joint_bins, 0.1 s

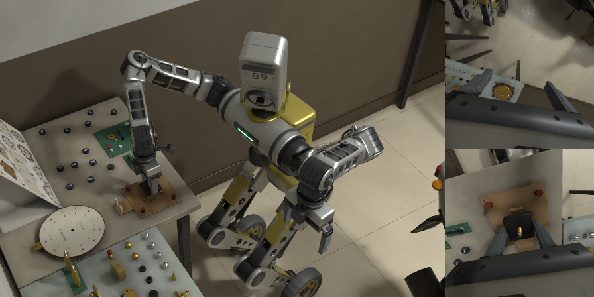R joints 121 32 -113 104 -64 78 -110, 414 -113 60, -2 2 -100, 11 99 2, 55. L joints 0 143 4 67 140 -111 -11, 325 467 334, 0 0 -100, 0 100 0, 110. Torso joints 234. Base. Camera 1021 1009 1469, -45 -55 -70, -78 62 1

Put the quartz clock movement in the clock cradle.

125 131 129 126 130 126 125 104 128 128 128 128 128 128 128 255 128 128 128 128
